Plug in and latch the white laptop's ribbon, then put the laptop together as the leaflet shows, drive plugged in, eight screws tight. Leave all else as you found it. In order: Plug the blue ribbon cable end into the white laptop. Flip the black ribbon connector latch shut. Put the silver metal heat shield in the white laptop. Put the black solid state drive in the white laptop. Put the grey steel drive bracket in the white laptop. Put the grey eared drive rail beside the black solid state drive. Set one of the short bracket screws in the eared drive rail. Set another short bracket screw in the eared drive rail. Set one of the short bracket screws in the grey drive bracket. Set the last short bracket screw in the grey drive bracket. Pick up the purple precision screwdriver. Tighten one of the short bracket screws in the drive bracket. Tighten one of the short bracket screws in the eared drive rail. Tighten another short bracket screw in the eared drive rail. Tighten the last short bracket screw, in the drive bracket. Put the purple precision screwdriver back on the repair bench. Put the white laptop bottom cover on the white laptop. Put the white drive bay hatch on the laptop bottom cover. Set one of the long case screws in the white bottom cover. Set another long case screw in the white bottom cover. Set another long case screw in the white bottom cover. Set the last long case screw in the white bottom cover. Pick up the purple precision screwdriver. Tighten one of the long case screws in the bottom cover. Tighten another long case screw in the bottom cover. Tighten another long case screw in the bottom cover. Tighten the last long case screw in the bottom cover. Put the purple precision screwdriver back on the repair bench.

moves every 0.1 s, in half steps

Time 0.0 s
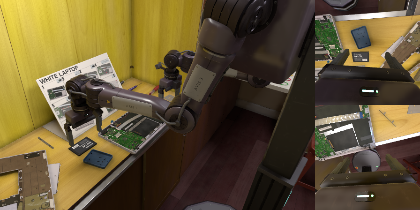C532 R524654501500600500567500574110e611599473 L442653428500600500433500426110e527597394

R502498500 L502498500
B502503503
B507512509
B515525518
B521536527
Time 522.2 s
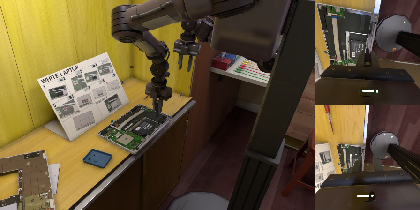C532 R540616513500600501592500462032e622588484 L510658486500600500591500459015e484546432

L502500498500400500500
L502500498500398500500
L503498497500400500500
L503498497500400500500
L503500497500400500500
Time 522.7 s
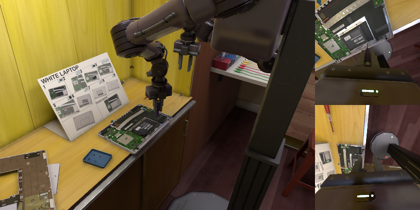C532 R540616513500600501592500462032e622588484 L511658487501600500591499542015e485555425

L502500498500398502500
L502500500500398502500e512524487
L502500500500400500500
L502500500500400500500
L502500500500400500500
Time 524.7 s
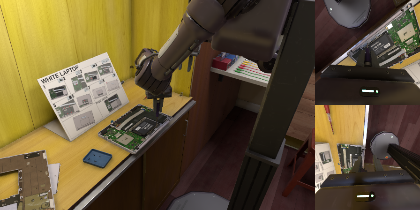C532 R540616512500600501592500462032e622588484 L510659487500600499403500476015e504578413

L502504500502508502500
L502504498502544502500
L502504498502582500500
L502504498502600500500
L502504498500604500500
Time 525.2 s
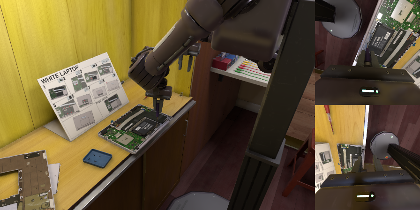C532 R540616512500600501592500462032e622588484 L511659487500600500406500534015e499575414

L502504498500604500500e469468517
L502504498502604500500
L502504498502604500500
L502504498502604500500
L502504498502604500500
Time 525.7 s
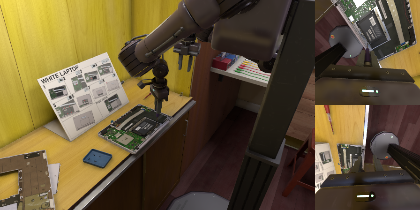C532 R540616512500600501592500462032e622588484 L511659487500600500465500594015e492567418

L502504498502604500500
L502504498502604502500
L502504498502604502500
L502504498500604500500
L500504498500604500500
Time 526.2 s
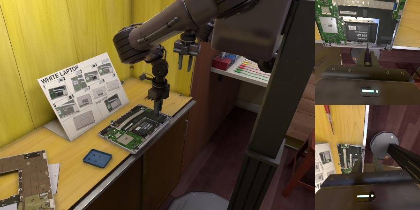C532 R540616512500600501592500462032e622588484 L511659487500600499564501577015e487559423

L500504498502604500500
L500504498502604500500
L500504498500604500500
L500504498500604500500
L499504496502604500500e494462528
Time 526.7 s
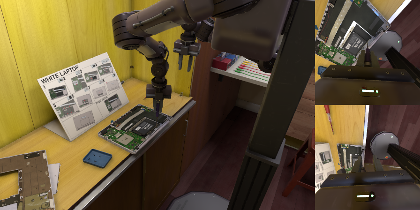C532 R540616513500600501592500462032e622588484 L511659487500600499600500501015e485551430

L499504496502604500500
L500504498500604500500
L500504498500604500500
L499504496500604500500e504486518
L499504496500598500500
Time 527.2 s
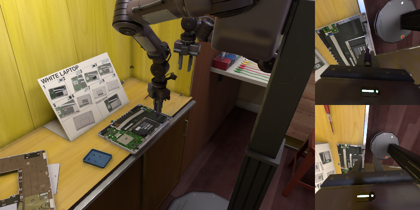C532 R540616513500600501592500462032e622588484 L511659487500600500551500414015e485542436

L499500496500562500500
L497492495500516500500
L499492494500462500500
L501496496500420500500
L501500496500402500500
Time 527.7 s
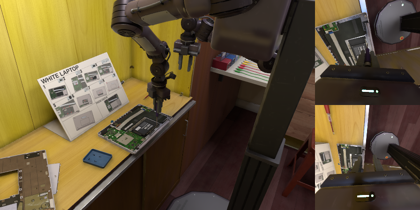C532 R540616513500600501592500462032e622588484 L510659487500600500569500428015e484543435

L501500496500400500500
L501500496500400500500
L502500498500400502500
L502500498500398502500
L503498497500398500500
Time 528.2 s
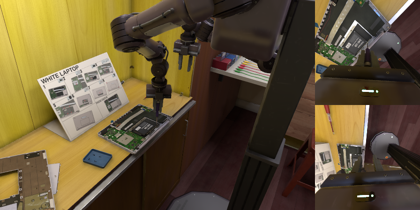C532 R540616513500600501592500462032e622588484 L510659486500600500599500515015e484552428

L503498497500400500500
L502500500500400500500
L502500500500398500500e511524485
L502500500500400500500
L504500499500400500500
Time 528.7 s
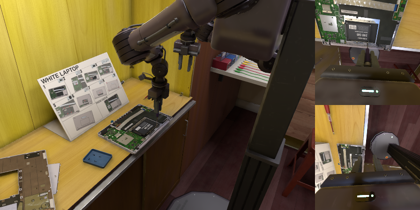C532 R540616513500600501592500462032e622587484 L511659487500600500545500589015e487560422

L504500499500400500500
L502498498500400502500
L500500498500398502500
L500500500500398500500
L500500500500400500500
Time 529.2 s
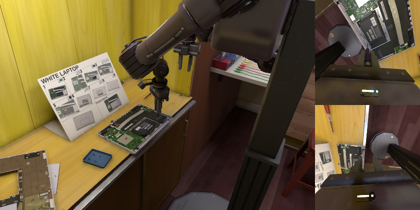C532 R540616513500600501592500462032e622587484 L511659487500600500452500588015e493568417

L502498502500400500500
L502498500500400500500
L500498500500398500500e521522492
L500500498500398500500
L500500498500400500500
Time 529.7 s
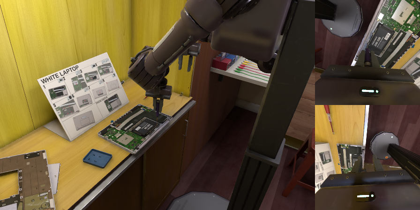C532 R540616513500600501592500462032e622588484 L511659487500600500402500521015e499575414

L500500500500406502500
L500502500500442502500e525518493
L502504498500480500500
L502504498
hold
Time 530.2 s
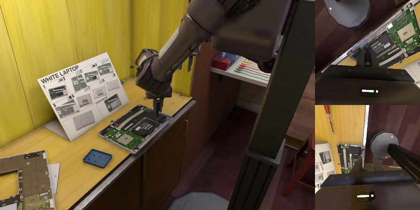C532 R540616513500600501592500462032e622588484 L510659487500600500403500476015e504579413

hold
L502500498
L502496498
hold
L503498497
L503502497
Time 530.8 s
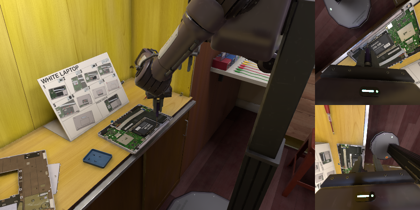C532 R540616513500600501592500462032e622588484 L510659487500600500403500476015e504579412

L502504498
L500504498
hold
hold
L502504498500546500500
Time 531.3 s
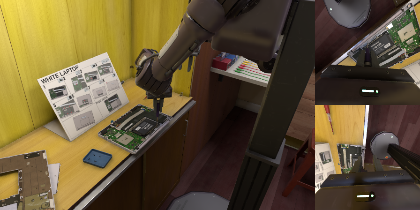C532 R540616513500600501592500462032e622588484 L511659487500600500403500476015e504579413

L502504498502584500500
L502496498502564500500
L502490498500516502500
L500486498500458502500
L502486498500420500500
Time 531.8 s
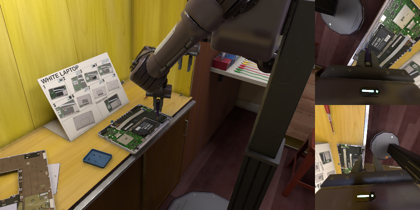C532 R540616513500600501592500462032e622588484 L510658487500600500400500502015e501577413

L503492497500440500500
hold
L500498498500498500500
hold
hold
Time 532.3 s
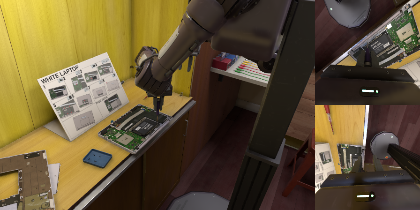C532 R540616513500600501592500462032e622588484 L511657487500600500403500476015e504579412

hold
hold
hold
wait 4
L500508500
L500516500
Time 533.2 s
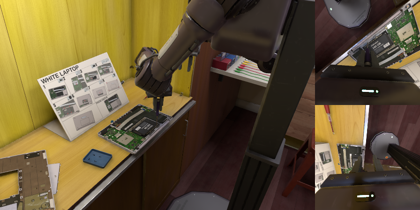C532 R540616513500600501592500462032e622588484 L510658487500600500403500476015e504579412

L502514498
L502510498
hold
hold
hold
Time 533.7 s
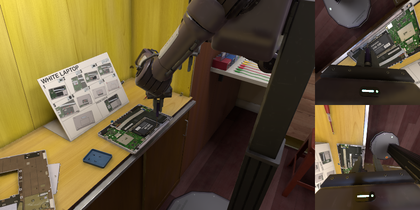C532 R540616512500600501592500462032e622588484 L511659487500600500403500476015e504579413

L502506498500544500500
L503506497502590500500
L503506495502608500500
L503506495500602500500
L501506494500564500500
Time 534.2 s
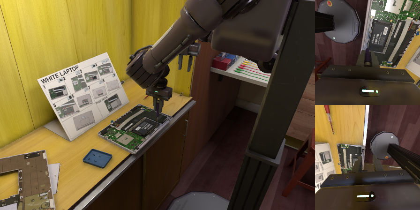C532 R540616513500600501592500462032e622588484 L511659487500600501414500551015e498574415

L501504494500524500500
L501494496
L501482496
L502480498
hold
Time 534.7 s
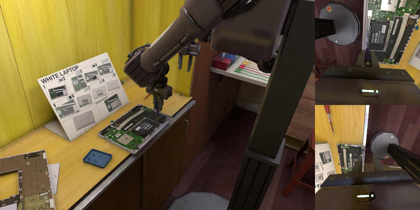C532 R540616513500600501592500462032e622588484 L511657487500600501416500555015e496573414

L502498498
hold
hold
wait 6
L491494504500492500500
L480490512500480500500
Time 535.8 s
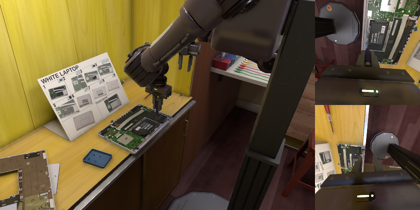C532 R540616513500600501592500462032e622588484 L509656488500600500414500551015e496573415

L466490522500460500500
L455494528500442500500
L449496531500430500500
L451498531500428500500
L456498526500440502500
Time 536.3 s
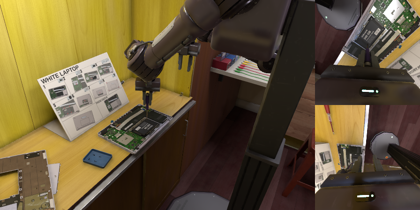C532 R540616513500600501592500462032e622588484 L497655496500600500400500496015e498571421

L461500520500454502500
L473504516500470500500
L486506509500484500500
hold
L500500498
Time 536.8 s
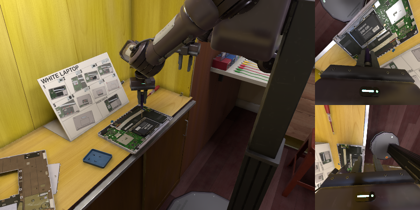C532 R540616513500600501592500462032e622588484 L492656499500600500403500476015e499570426

hold
hold
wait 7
L501506496
L501512494
L501512496
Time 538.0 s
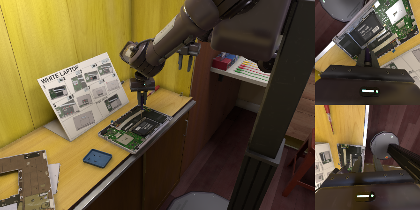C532 R540616513500600501592500462032e622588484 L491658499500600500403500476015e499570425

L502508498
hold
hold
L502504498
hold
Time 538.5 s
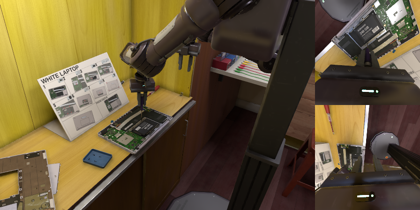C532 R540616513500600501592500462032e622588484 L491659499500600499403500476015e499570426

L502504498502506500500
L503504497502542500500
L503504497502580500500
L503504497500598500500
L503504497500602500500e478472513
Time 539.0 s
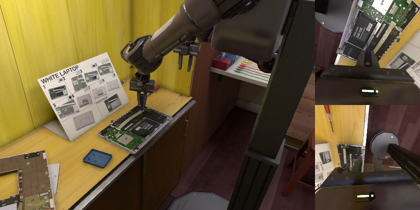C532 R540616512500600501592500462032e622588484 L492659499500600500403500525015e497567427

L503504495500602500500
L503504495500602500500
L503504495500602500500
L501504496500604498500
L501504496500604498500
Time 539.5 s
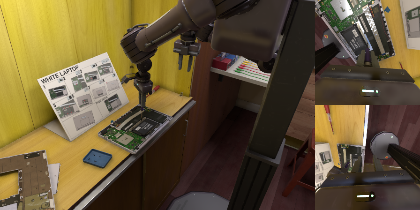C532 R540616513500600501592500462032e622588484 L492659498500600500465500594015e492560430

L501504496500602500500
L501504496500602500500
L501504496500602500500
L501504496502602500500
L501504496502604500500
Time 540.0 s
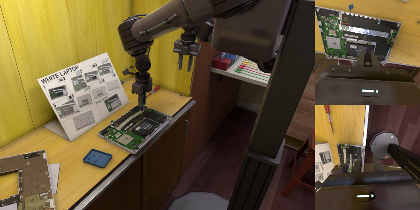C532 R540616513500600501592500462032e622588484 L492659498500600500548500588015e489554433

L501504496500604500500
L502504498500602502500
L500504498500602500500
L500504498500602500500
L500504498500602500500
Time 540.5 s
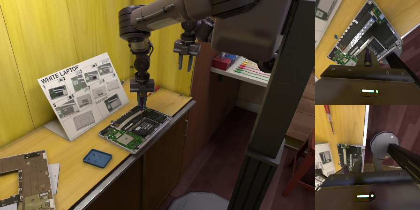C532 R540616513500600501592500462032e622588484 L491659498501600499600499501015e488547438

L500504498502604502500
L500504498502604502500
L500504498500602500500
L500504498500602500500e508482519
L502504498500596502500
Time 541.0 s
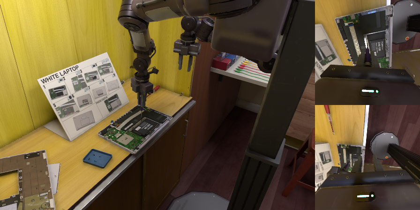C532 R540616513500600501592500462032e622588484 L491659498500600499559499419015e488540443

L502498498502560502500
L502494498500514500500
L499494496500462500500
L501496496500420500500
L501498496500402500500
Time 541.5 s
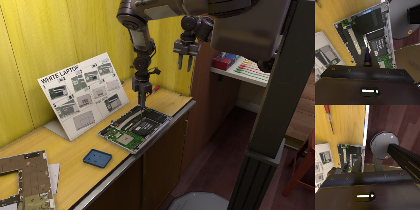C532 R540616513500600501592500462032e622588484 L491658498500600500562500422015e488540442

L501498496500400500500
L503500495500400500500
L501500496500400500500
L502498498500400502500
L503498497500400502500
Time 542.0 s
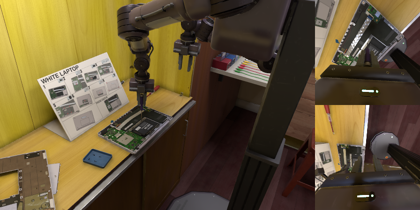C532 R540616513500600501592500462032e622588484 L491658498500600500600500505015e487547436

L503500497500400500500
L502500498500398500500
L502500498500398500500
L504498499500400500500
L504498499500400500500
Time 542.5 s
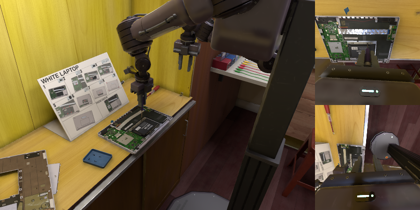C532 R540616513500600501592500462032e622588484 L492658498501600500553500585015e489555432

L502500500500400502500
L502500498500398502500
L502498500500398500500
L502498500500400500500
L502500500500400500500
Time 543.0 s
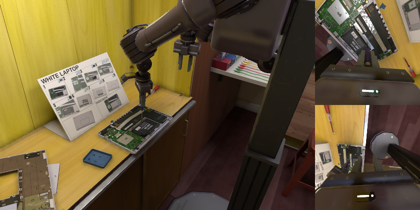C532 R540616513500600501592500462032e622588484 L492658498500600500461500592015e492562429

L500500500500400500500
L500498498500400500500
L500498498500400502500
L500500498500400502500
L502498500502400500500
